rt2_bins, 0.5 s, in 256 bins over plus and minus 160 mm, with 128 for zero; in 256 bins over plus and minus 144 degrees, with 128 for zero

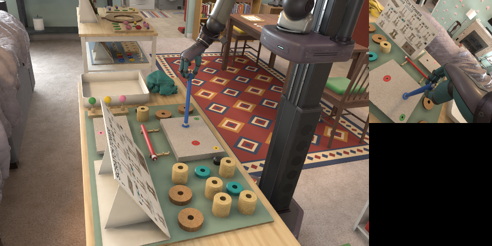R 454 -67 281, 0 0 -100, 98 20 0, 10, tips 14 33 124, 24 58 125, 6 57 124, -10 43 56, -22 41 51. Base. Camera 881 1063 773, -30 -81 -51, -95 31 8

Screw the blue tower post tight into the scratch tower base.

0 128 127 128 128 128 74 255 127 128 128 128 128 128 128 128 128 128 128 128 128 128 128 128 128 128
